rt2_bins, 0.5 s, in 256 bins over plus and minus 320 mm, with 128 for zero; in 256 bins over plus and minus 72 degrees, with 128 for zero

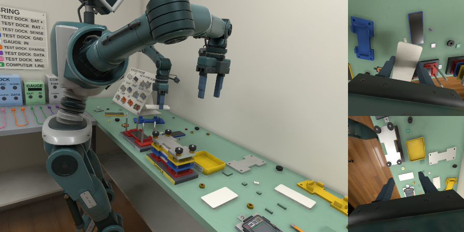R 401 -309 1132, 0 1 -100, 97 25 0, 65. L 375 104 978, 1 0 -100, -12 -99 0, 56. Base. Camera -4 -953 1269, 39 88 -29, 92 -37 11

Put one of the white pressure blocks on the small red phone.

0 128 128 128 128 128 128 105 101 105 140 128 128 56 148 128 128 128
